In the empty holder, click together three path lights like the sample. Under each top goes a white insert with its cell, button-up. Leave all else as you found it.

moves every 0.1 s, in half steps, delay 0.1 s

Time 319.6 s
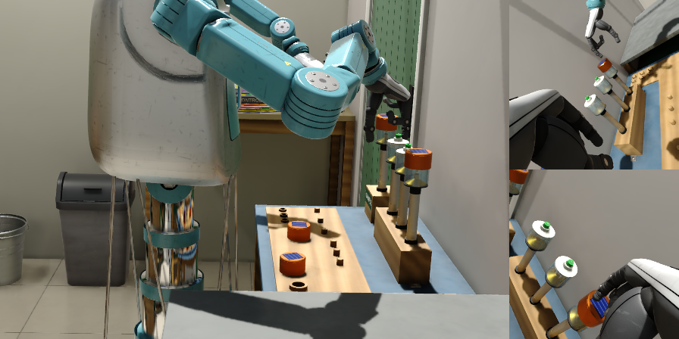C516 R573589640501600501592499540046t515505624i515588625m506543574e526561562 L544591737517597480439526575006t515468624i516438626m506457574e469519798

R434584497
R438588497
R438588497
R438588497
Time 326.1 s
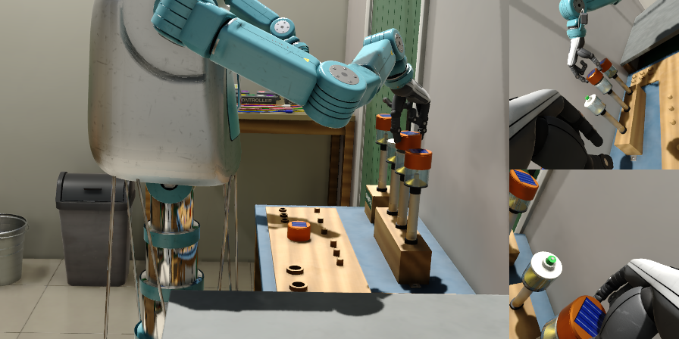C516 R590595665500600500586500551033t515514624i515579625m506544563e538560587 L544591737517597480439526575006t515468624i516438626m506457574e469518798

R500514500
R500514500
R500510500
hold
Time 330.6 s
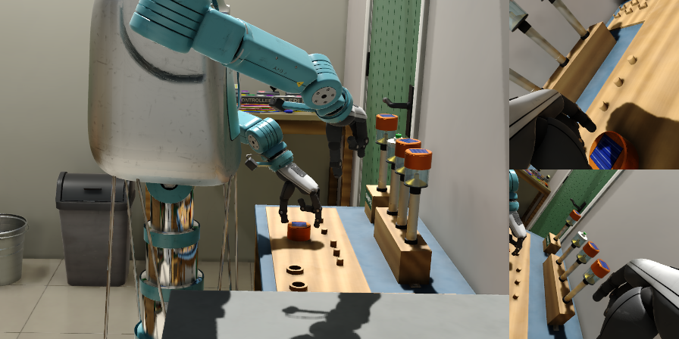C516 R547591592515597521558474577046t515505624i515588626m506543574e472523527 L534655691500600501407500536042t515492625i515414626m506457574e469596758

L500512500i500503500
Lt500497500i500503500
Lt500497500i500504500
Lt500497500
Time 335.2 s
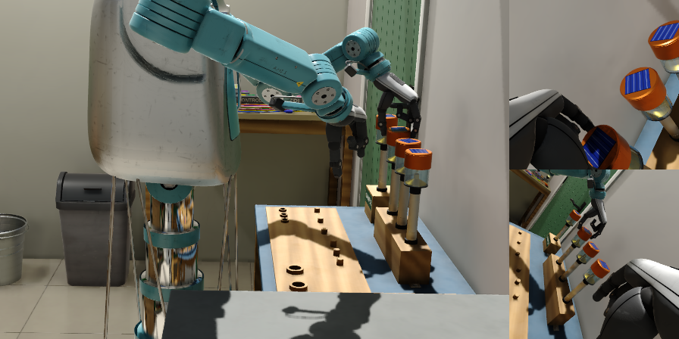C516 R547591592515597521558474577046t515505624i515588626m506543574e472523527 L589598690501600499407501537033t515486624i515421625m507455563e520580746

hold
L500500500t500490499i501510499
L500502500t500496500i500503500
Lt500501500i500499500
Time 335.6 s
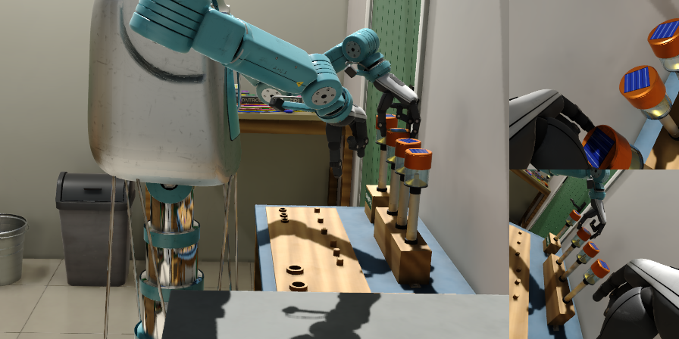C516 R547591592515597521558474577046t515505624i515588626m506543574e472523527 L589598690501600500407501537033t515486624i515421625m507455563e520580746

L500502500t500501500i500499500
Lt500502500i500499500
Lt500502500i500498500
Lt500506500i500494500m500500502
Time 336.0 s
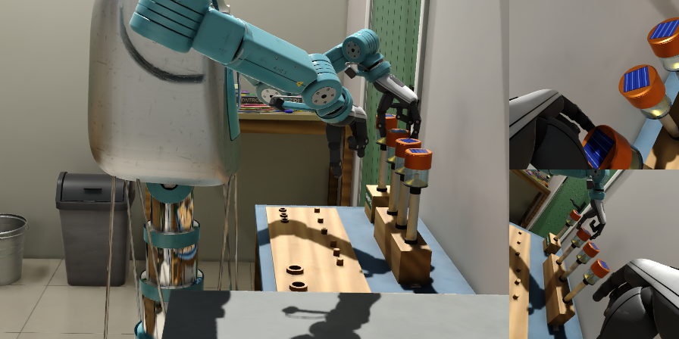C516 R547591592515597521558474577046t515505624i515588626m506543574e472523527 L589599690501600500407501537036t515488624i515419625m507455563e520580746

Lt500507500i500493500m500501506
L500492500i500495500m500502507
L500476500t500503500m500501507
L500460498t500492500i500507500m500500506
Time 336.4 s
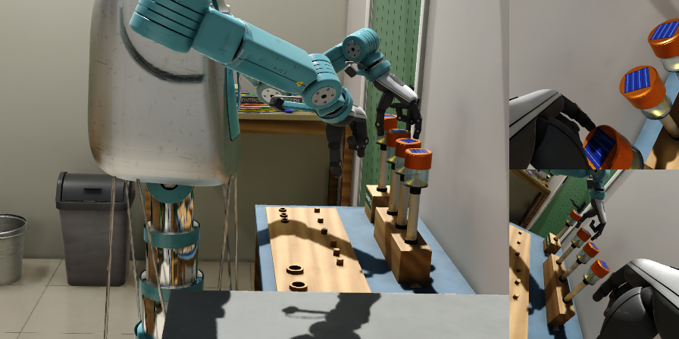C516 R547591592515597521558474577046t515505624i515588626m506543574e472523527 L589598690501600500407501537045t515494624i515412625m507457569e520580746

L500452496t500487500i500512500
L500456480i500512500
L503472454t500490500i500512500
L503488426500502500500t500491500i500512500
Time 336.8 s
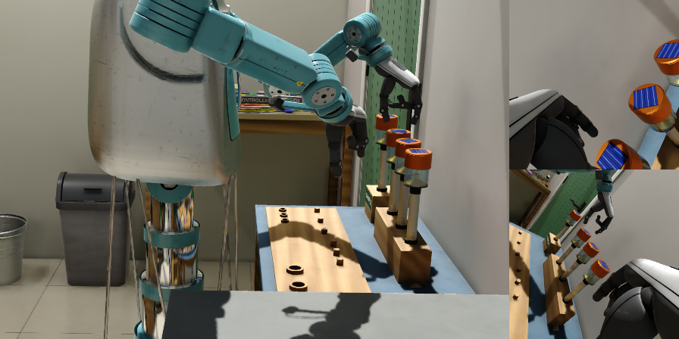C516 R547591592515597520558474577046t515505624i515588626m506543574e472523527 L589589687501600500407501537028t515483624i515423626m507457574e524577745

L503498404t500492500i500505500e533480446
L503504392500504498500t500496500i500503500e535472444
L505504388t501498499i501506499e527476430
L505504388498504498500t500499500i500503500
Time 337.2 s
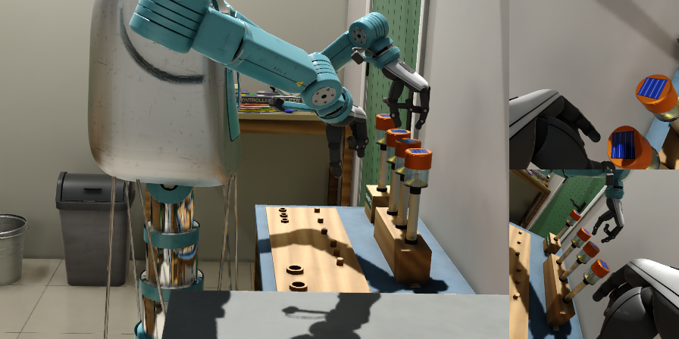C516 R547591592515597520558474577046t515505624i515588626m506543574e472523527 L590588667501600500408501539017t515476624i515431626m507457574e530573733

L503504390498504498500t500498500
L501506404t501493499i501505499m500500499e511478432
L501510424500502498500t500501500i499500500m500500501e515468456
L503510452t500499500i500499500e512472480
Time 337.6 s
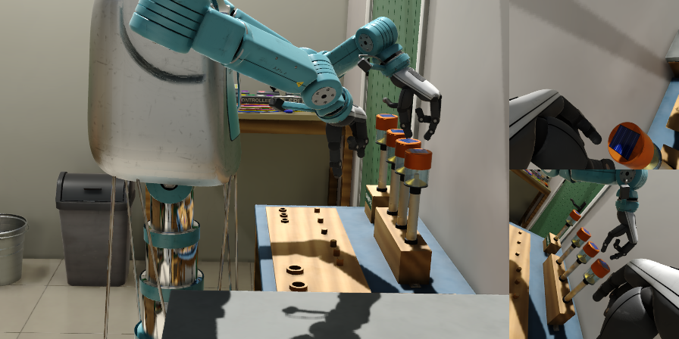C516 R547591591515597520558474577046t515505624i515588626m506543574e472523527 L590589647502600500409502541013t515473624i516435625m507457574e534568716

L502506480
hold
hold
L500506500
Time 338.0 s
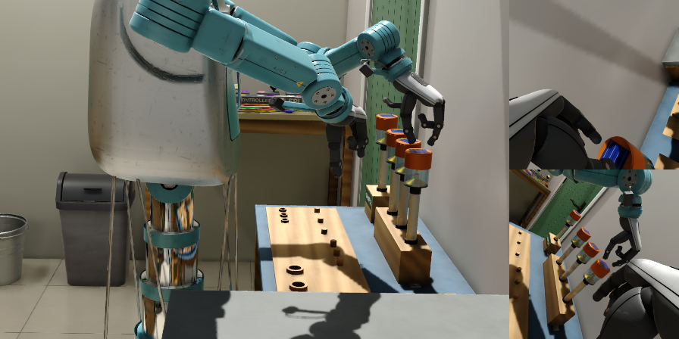C516 R547591592515597521559474577046t515505624i515588626m506543574e472523527 L591591640502600500409502541012t515472624i516434625m507457575e535564713

L500522500e504498512
L500532500e506494518
L502530502e504496514
L500528502e498504508
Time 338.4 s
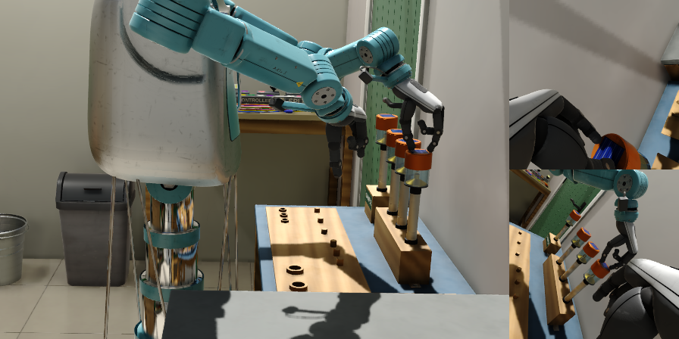C516 R547591592515597521558474577046t515505624i515588626m506543574e472523527 L591594640503600499409503541012t515472624i516434625m507457575e536564715

L500538502t500500501e494512506
L502542504
L502542504502500502500t500501501i500501500
Lt500497500i500505499m500500498
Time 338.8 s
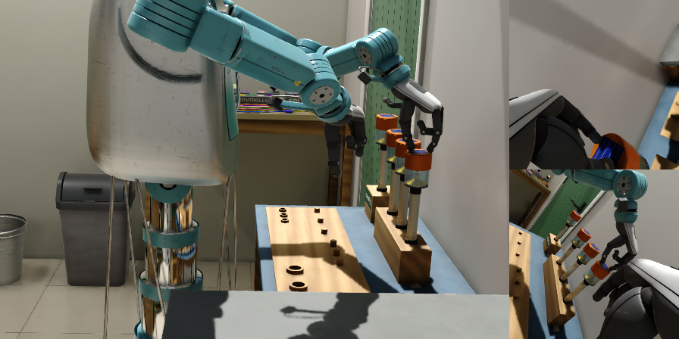C516 R547591592516597520558474577046t515505624i515588626m506543574e472523527 L590594640503600498409503542012t515472624i515433625m507457575e537563715

Lt501494499i501508498m500500497
Lt501495499
L504542506i501504499m500500497
Lt500502501m500500497
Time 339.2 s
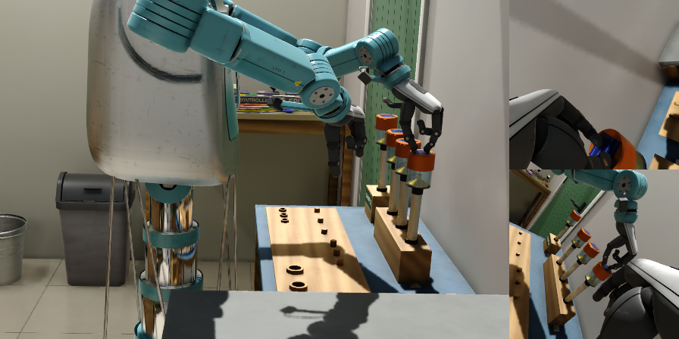C516 R547591592516597520558474577046t515505624i515588626m506543574e472523527 L590595640502600498409503542002t516465622i516439624m507457572e537563715

hold
L502528506t499504502i499499500
L502512508t499507503i499496501m499500502
L502492508t499509503i499493502m499501503
L502472512t499509503i499492502m500501503
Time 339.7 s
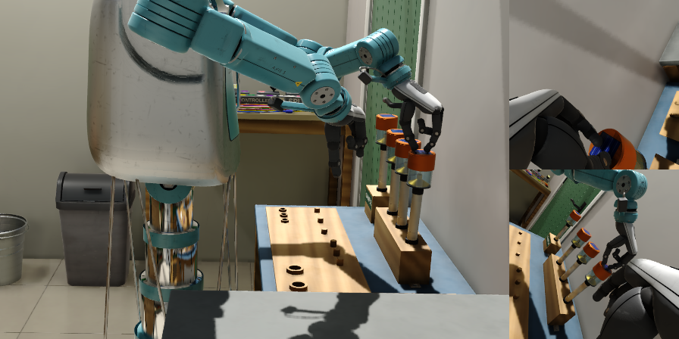C516 R547591592515597520558474577046t515505624i515588626m506543574e472523527 L590595640502600498409503542002t516465621i516439624m507457569e537563715

L500466532t500506501m500500502
L497478558t500503500i500498500m500499502
L495494580t500501500
L497500590500498500500
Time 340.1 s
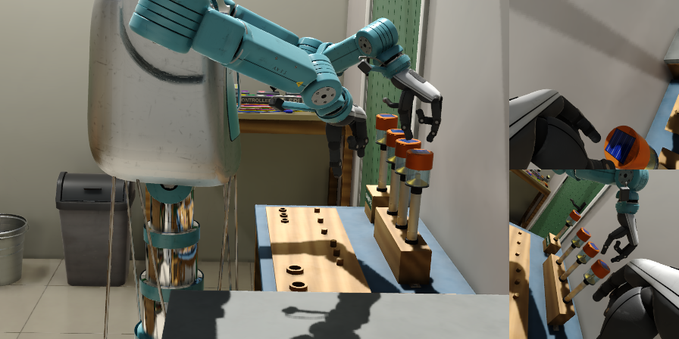C516 R547591591515597521558474577046t515505624i515588626m506543574e472523527 L590590647502600499409503542016t515475624i515431626m506457573e537562721

L497506580
L497512558
L498522532
L500528512
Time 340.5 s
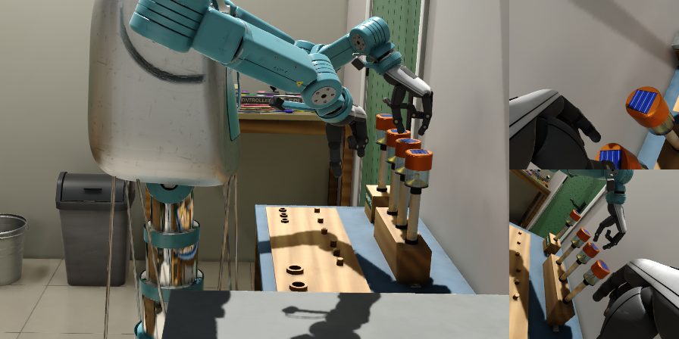C516 R547591592515597521558474577046t515505624i515588626m506543574e472523527 L590591663503600499409503541016t515475625i515431626m506456574e534566736

L500530502e494506506
L500528500
L500532500
L502540500
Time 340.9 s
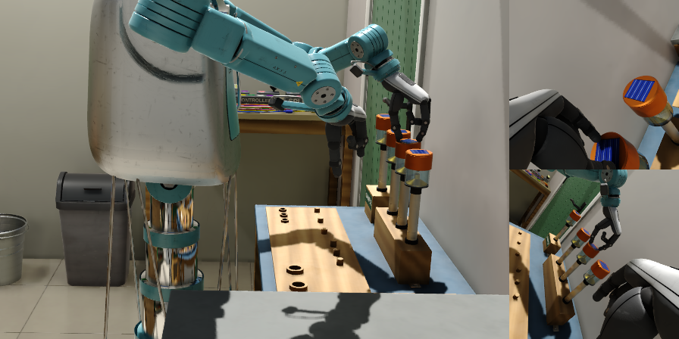C516 R547591592515597521558474577046t515505624i515588626m506543574e472523527 L590594665503600499409503541017t515476624i515432625m506456574e533567738

L502542502
Lt501498500
hold
L500542502i499500500
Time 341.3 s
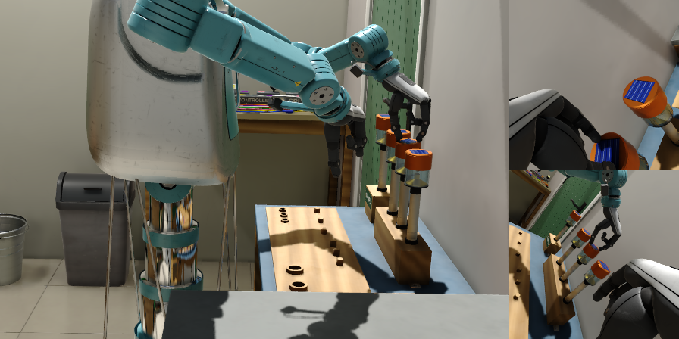C516 R547591592516597521558474577046t515505624i515588626m506543574e472523527 L590594664503600498409503541017t515476624i515432625m506456574e533567737

Li500502500
Lt501494499i501506499m500500498
Lt501491499i501508498
L500530504t501493499i501506499m500500498
L500514504t501497500i500501500m500500501
L504492506t500505501i499493501m500500502
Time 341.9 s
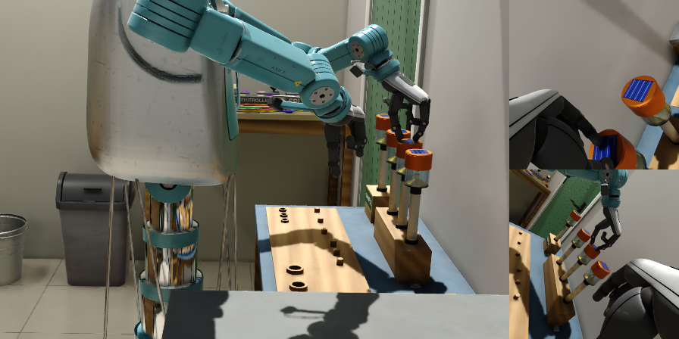C516 R547591592516597521558474577046t515505624i515588626m506543574e472523527 L589594665502600499409502541008t515471623i516438624m506457572e533567737

L502472510i499492501
L498466530500498498500t500505501i499494501
L497478558500496498500
L499492580i500499500
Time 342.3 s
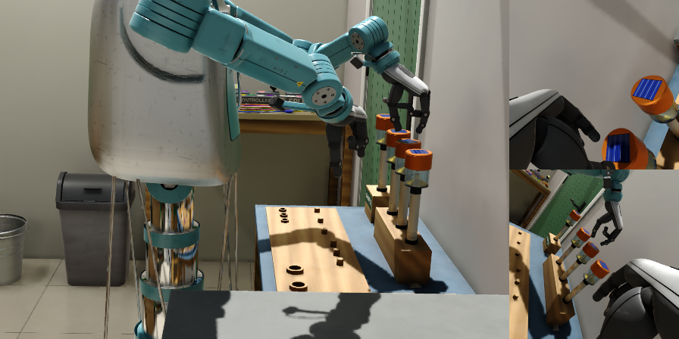C516 R547591591515597521558474577046t515505624i515588626m506543574e472523527 L589590669502600499408502540018t515476624i515430625m506456574e534565739

L499500592500496500500
L497506580
L497512560500496500500
L498522532
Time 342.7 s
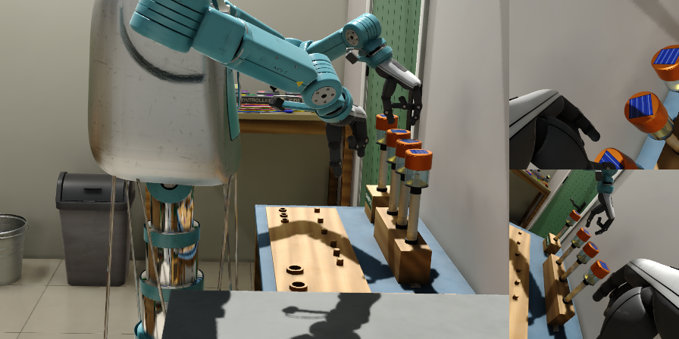C516 R547591592515597521558474577046t515505624i515588626m506543574e472523527 L589590687503600499407503538019t515477624i515430625m506456574e528566753

L502528512
L502532502
L500528500e494506504
L498528500t500499500
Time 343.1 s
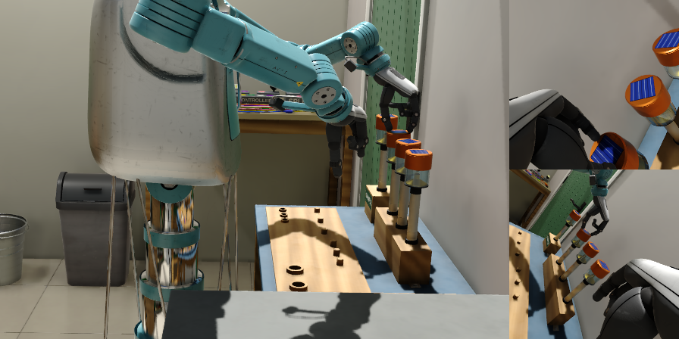C516 R547591592515597521558474577046t515505624i515588626m506543574e472523527 L589594689503600499407503537020t515478624i515429625m506456574e525568756

L500538502t500499500
L500540500t500495500i500504500
Lt501493499i501506499m500500497
L500540502
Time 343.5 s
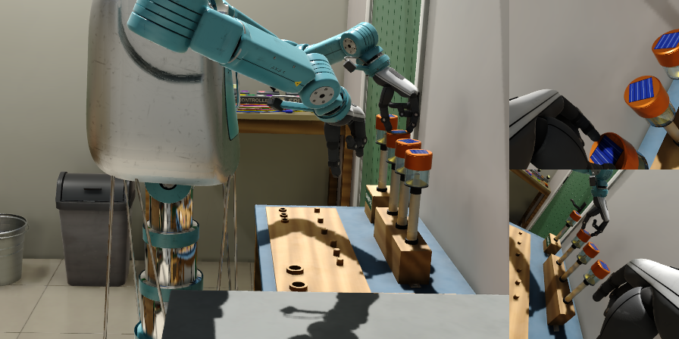C516 R547591591516597521558474577046t515505624i515588626m506543574e472523527 L589595689503600499407504537020t514478624i515430625m506456574e525567757

Lm500500497
Lm500500497
Lm500500497
hold
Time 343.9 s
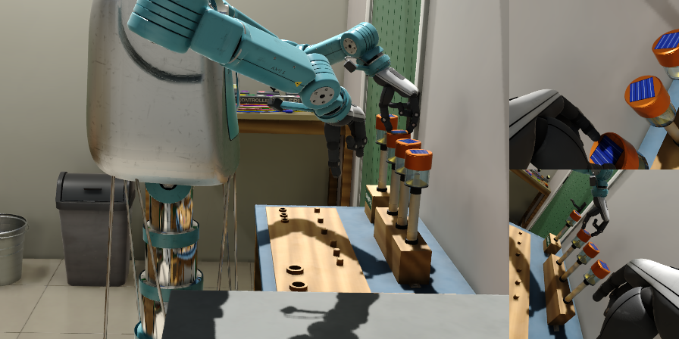C516 R547591592516597521558474577046t515505624i515588626m506543574e472523527 L589595689503600499407504537020t515478624i515430625m506456570e525567756

hold
L498530502t501494500i501505499m500500501
L498520502t500497500i500501500m500500503
L500506502t500500501i500499500m500500506
L500492502i500498500
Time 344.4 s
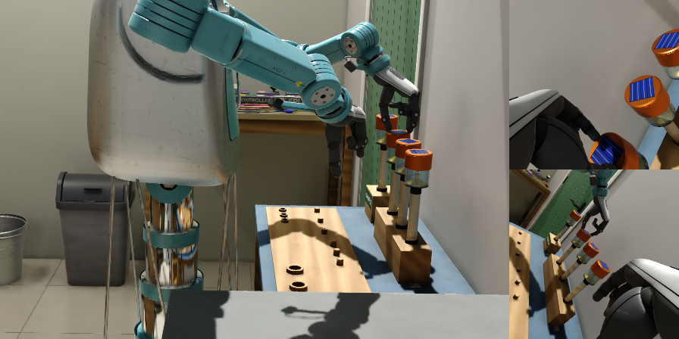C516 R547591591515597521558474577046t515505624i515588626m506543574e472523527 L589595689503600499407503537020t515478624i515430625m506457570e525567757

L496480504m500500502
L492470506m500500501
L476472520
L458476535
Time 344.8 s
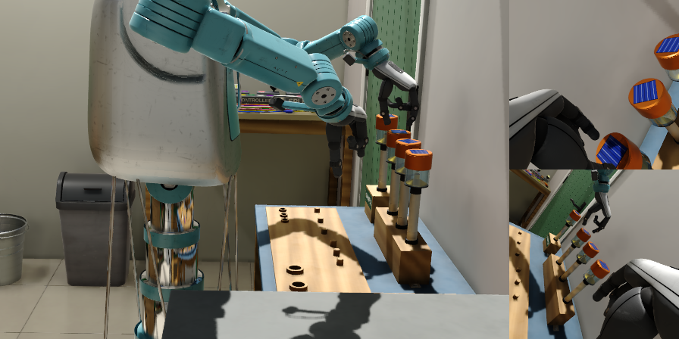C516 R547591592515597521558474577046t515505624i515588626m506543574e472523527 L588590691503600499407503537021t515478625i515428625m506457574e526566757

L441478549
L431480557
L431484553
L439490543
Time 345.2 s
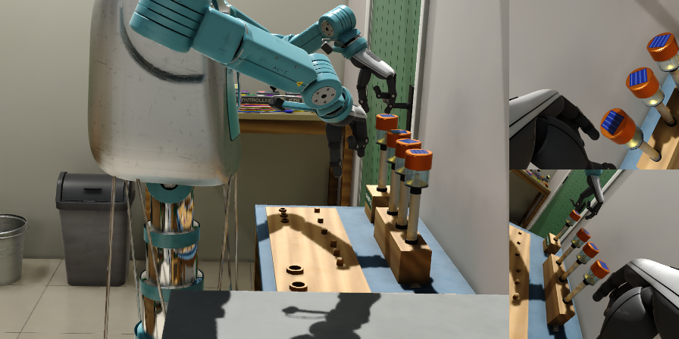C516 R547591592515597521558474577046t515505624i515588626m506543574e472523527 L575586701503600499407503537021t515478625i515428625m506457574e518564768

L456496531
L472500522
L486500512
hold
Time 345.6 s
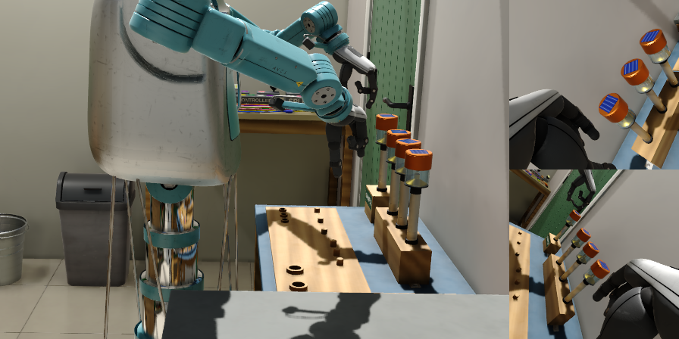C516 R547591592515597521558474577046t515505624i515588626m506543574e472523527 L566584707503600499407503537021t515478625i515428625m506457574e510562777

hold
hold
hold
L500500500
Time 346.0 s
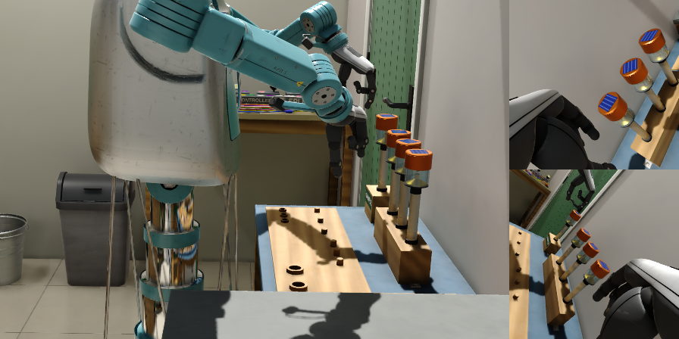C516 R547591592515597521558474577046t515505624i515588626m506543574e472523527 L566585708503600499407503537021t515478625i515428625m506457574e510562778

hold
hold
hold
hold
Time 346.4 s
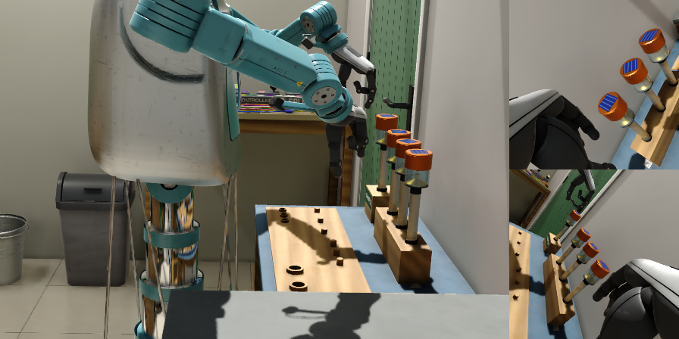C516 R547591592515597521558474577046t515505624i515588626m506543574e472523527 L566584708503600499407503537021t515478625i515428625m506457574e510562778

done
